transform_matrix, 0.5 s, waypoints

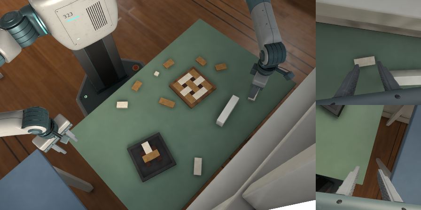R 464 -317 111, 0 0 -100, 32 -95 0, 51. L 673 454 55, 0 -1 -100, 48 -88 1, 51. Base. Camera 951 -109 1096, -40 16 -90, 54 84 -8
right matrix: 0.949 0.316 0.005 0.464 0.316 -0.949 -0.001 -0.317 0.004 0.003 -1.000 0.111; gripper: 0.051
left matrix: 0.877 0.480 0.002 0.673 0.480 -0.877 -0.008 0.454 -0.002 0.008 -1.000 0.055; gripper: 0.051
base: 0.000 0.000 0.000

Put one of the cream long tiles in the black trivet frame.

right matrix: 0.953 0.303 0.001 0.464 0.303 -0.953 0.000 -0.317 0.001 0.000 -1.000 0.111
left matrix: 0.875 0.484 0.005 0.673 0.484 -0.875 -0.002 0.467 0.003 0.004 -1.000 0.034
